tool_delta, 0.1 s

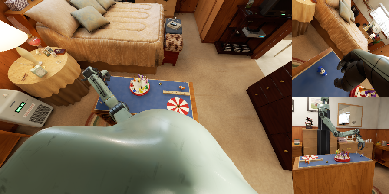R -360 735 564, 17 98 -5, -9 6 99, 31, tips 19 31 149, 30 81 150, 8 81 150, -13 48 79. Base. Head 21 62. Camera 1636, 0 88 48, 100 0 0

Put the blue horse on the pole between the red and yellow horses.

R530509516501499500501t500500500i500500500m500500500r500500500 B500500500 E499500
